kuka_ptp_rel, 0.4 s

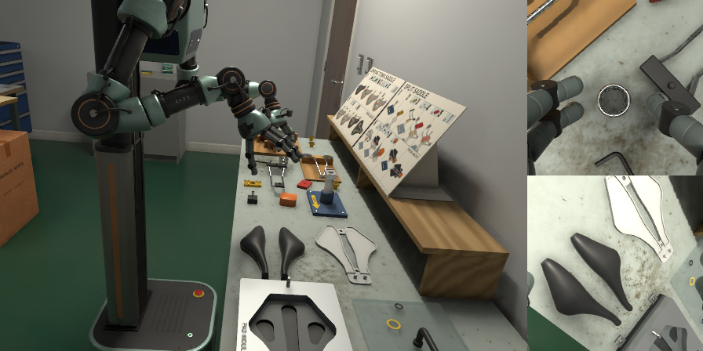R joints -28 26 143 7 -81 53, 380 -301 208, 55 -11 -83, 68 -51 52, 126, tips 0 -75 146, 12 74 147, -12 74 147. L joints -8 16 107 36 -76 49, 455 227 88, 35 -35 -87, -71 -71 0, 50, tips 0 34 146, 12 -33 147, -12 -33 147. Torso joints 858. Base. Camera 304 -1255 557, 5 93 -38, 100 -2 9

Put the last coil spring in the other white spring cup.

R: PTP_REL {A1 0.00, A2 -0.09, A3 0.02, A4 -0.05, A5 -0.03, A6 -0.07}
L: PTP_REL {A1 0.16, A2 -2.42, A3 -6.73, A4 -1.03, A5 5.02, A6 -4.49}
L: GRIP(49.8)
